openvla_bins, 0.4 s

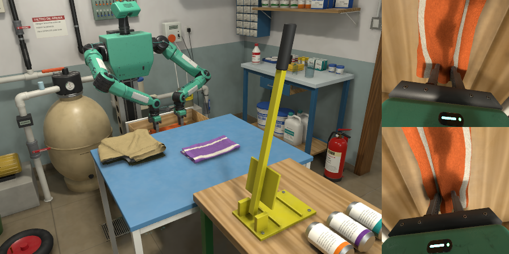R -235 29 2089, 5 91 41, 47 34 -81, 29. L -70 -15 2167, 7 91 41, -47 -33 82, 29. Base. Camera 1586, -5 -91 -41

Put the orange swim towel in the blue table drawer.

126 127 131 128 127 129 98 126 127 131 128 128 129 96 128 128 128
